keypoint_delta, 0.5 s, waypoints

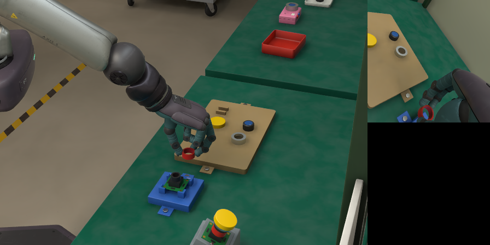R -10 699 992, 0 100 0, 99 0 15, 17, tips 15 28 124, 24 58 126, 6 63 125, -10 43 56, -22 41 51. Camera 1577, -2 54 84, 100 3 0

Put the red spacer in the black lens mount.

R474508453514499503485499497t500508498i499496499m501496499r500500500l500500500
